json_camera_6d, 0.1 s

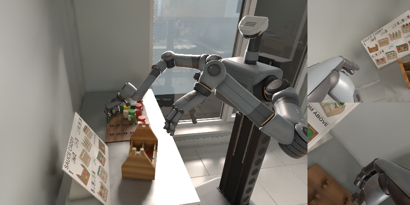R -267 83 1334, -7 75 65, -99 1 -13, 17, tips 16 30 124, 25 63 125, 6 64 125, -13 41 66. L 103 81 765, -2 89 45, 90 -17 39, 96, tips 17 13 122, 29 -106 123, 6 -107 125, -18 -107 121. Camera 811, 2 -89 -45
{"right": {"position": [-0.267, 0.083, 1.334], "rotation": [0.107, 0.656, -0.747, -0.991, 0.014, -0.130], "gripper": 0.017, "thumb": [0.016, 0.030, 0.124], "index": [0.025, 0.063, 0.125], "middle": [0.006, 0.064, 0.125], "ring": [-0.013, 0.041, 0.066]}, "left": {"position": [0.103, 0.081, 0.765], "rotation": [-0.428, -0.415, 0.803, 0.904, -0.174, 0.391], "gripper": 0.096, "thumb": [0.017, 0.013, 0.122], "index": [0.029, -0.106, 0.123], "middle": [0.006, -0.107, 0.125], "ring": [-0.018, -0.107, 0.121]}}

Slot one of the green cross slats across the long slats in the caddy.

{"right": {"position": [-0.289, 0.074, 1.381], "rotation": [0.131, 0.679, -0.723, -0.988, 0.029, -0.153], "gripper": 0.017, "thumb": [0.016, 0.030, 0.124], "index": [0.025, 0.063, 0.125], "middle": [0.006, 0.063, 0.125], "ring": [-0.013, 0.040, 0.066]}, "left": {"position": [0.103, 0.081, 0.765], "rotation": [-0.428, -0.414, 0.803, 0.904, -0.174, 0.391], "gripper": 0.096, "thumb": [0.017, 0.013, 0.122], "index": [0.029, -0.106, 0.123], "middle": [0.006, -0.107, 0.125], "ring": [-0.018, -0.107, 0.121]}}
